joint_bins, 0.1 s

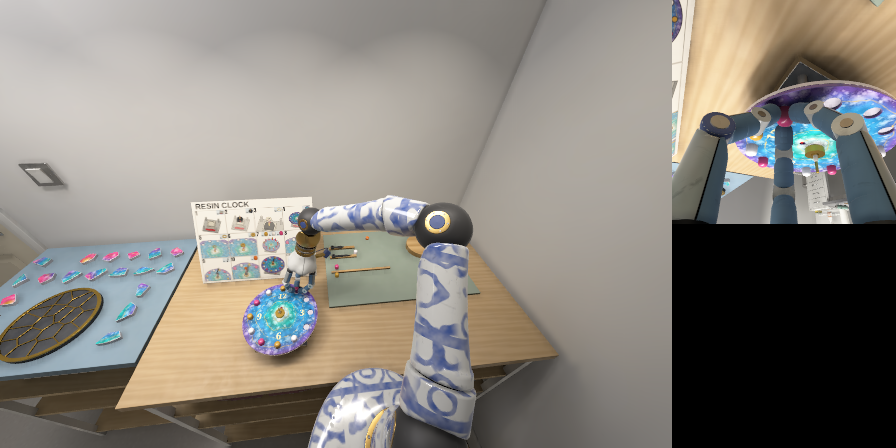R joints 25 50 67 100 -33 59 -131, 463 225 86, -15 26 -96, -99 -4 14, 10, tips 0 -12 146, 12 7 146, -12 7 146. Torso joints 530. Base. Camera 25 143 704, 77 -8 -64, -10 -99 0

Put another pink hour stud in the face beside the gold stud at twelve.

128 128 128 129 128 128 128 0 128 128 128 128 128 128 128 128 128 128 128 128 128
